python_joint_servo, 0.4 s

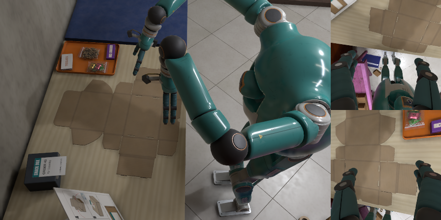R joints 100 76 -85 101 -90 56 -35, 580 -241 147, 37 19 -91, -6 -97 -22, 126, tips 0 -75 146, 12 74 147, -12 74 147. L joints 114 54 -61 92 -74 108 -22, 473 112 328, 1 0 -100, 0 -100 0, 126, tips 0 75 145, 12 -74 147, -12 -74 147. Torso joints 451. Base. Camera 552 753 1171, -7 -58 -81, -100 5 4
right.servo_j([1.740, 1.326, -1.483, 1.763, -1.579, 0.976, -0.608])
right.gripper.move(0.126)
right.move_thumb(0.000, -0.075, 0.146)
right.move_index(0.012, 0.074, 0.147)
right.move_middle(-0.012, 0.074, 0.147)
left.servo_j([1.982, 0.934, -1.059, 1.598, -1.289, 1.890, -0.391])
left.gripper.move(0.126)
left.move_thumb(0.000, 0.075, 0.145)
left.move_index(0.012, -0.074, 0.147)
left.move_middle(-0.012, -0.074, 0.147)
torso.move(0.451)
base.move(0.000, 0.000, 0.000)

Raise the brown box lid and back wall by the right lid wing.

right.servo_j([1.726, 1.307, -1.489, 1.741, -1.590, 0.958, -0.612])
right.gripper.move(0.109)
right.move_thumb(0.000, -0.063, 0.146)
right.move_index(0.012, 0.061, 0.147)
right.move_middle(-0.012, 0.061, 0.147)
left.servo_j([1.970, 0.947, -1.138, 1.602, -1.325, 1.763, -0.455])
left.gripper.move(0.109)
left.move_thumb(0.000, 0.063, 0.146)
left.move_index(0.012, -0.061, 0.147)
left.move_middle(-0.012, -0.061, 0.147)
